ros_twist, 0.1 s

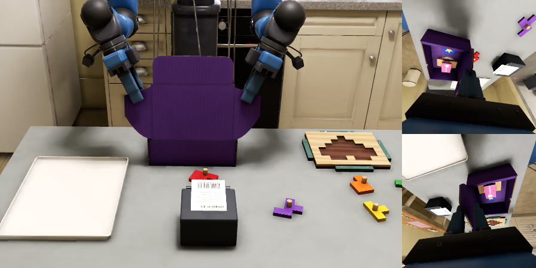R 526 -134 195, 22 43 -87, -97 16 -17, 24. L 525 141 196, 23 -43 -87, 97 16 17, 2. Base. Camera 1677 26 737, -87 0 -49, -1 100 1

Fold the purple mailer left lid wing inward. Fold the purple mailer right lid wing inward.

right_twist: {linear: {x: -0.057, y: 0.026, z: -0.006}, angular: {x: 0.25, y: 0.03, z: -1.65}}
right_gripper: {position: 0.000}
left_twist: {linear: {x: -0.049, y: -0.030, z: 0.000}, angular: {x: -0.23, y: -0.03, z: 1.63}}
left_gripper: {position: 0.000}
cmd_vel: {linear: {x: 0.000, y: 0.000}, angular: {z: 0.00}}
